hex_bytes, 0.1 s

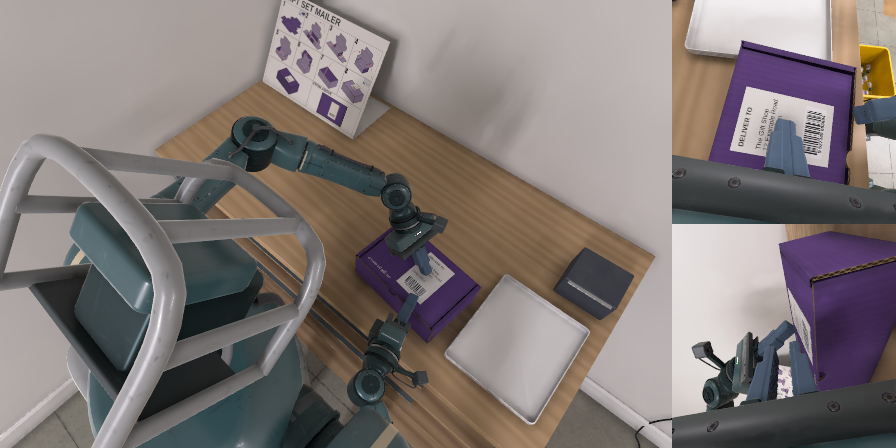R 146 854 355, 50 10 86, -5 100 -8, 14. L 188 865 441, 38 82 -44, -77 1 -64, 0. Base. Camera 1811, -1 84 55, 100 2 0

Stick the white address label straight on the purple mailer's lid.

8BD7A97D17F17837F5DEB7DE80E832800800800FFA800800800
